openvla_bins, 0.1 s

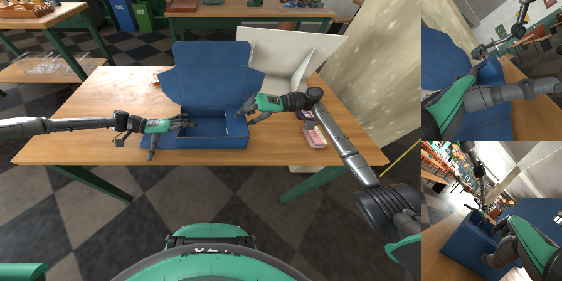R 122 -79 528, -61 39 69, -79 -33 -52, 34, tips 15 13 125, 14 81 125, 6 44 74, -10 40 66, -21 39 59. L -134 5 586, 55 55 62, -83 41 38, 96, tips 118 6 48, 16 -153 80, 3 -157 96, -18 -146 95, -35 -137 58. Base. Head 0 46. Camera 1263, 0 -58 -81

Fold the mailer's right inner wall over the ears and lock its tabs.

128 128 128 128 128 128 79 128 128 128 128 127 128 128 128 128 128 128 128 128 128 128 128 128 128 128 128 128 255 128 128 128 128 128 128 128 128 128 128 128 128 128 128 128 128 128 128 128 128
